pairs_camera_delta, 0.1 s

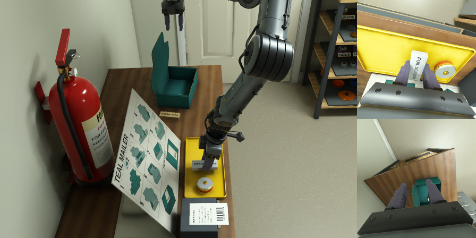R -18 -420 1720, 5 80 60, 98 7 -19, 50. L 98 155 1322, -18 74 65, -3 66 -76, 35. Base. Camera 1025, -7 -75 -65

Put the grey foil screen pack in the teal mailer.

R: position x=+0 y=+0 z=+0 | L: position x=-14 y=-57 z=+10 rotation rx=+0.1 ry=+0.8 rz=+0.7 grip=-2 | base forward=+0 left=+0 turn_left=+0.0
